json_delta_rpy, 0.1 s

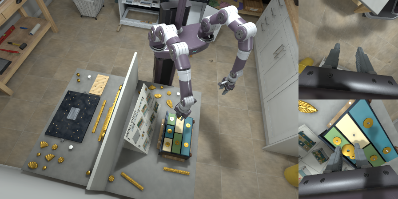R 561 -179 210, 0 0 -100, 86 51 0, 32. L 424 252 151, 0 0 -100, -99 10 0, 41. Base. Camera 932 -535 1255, -46 16 -87, 28 96 3

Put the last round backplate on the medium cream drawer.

{"right": {"position": {"x": 5.1, "y": 4.8, "z": -11.5}, "grip": 0.29}}
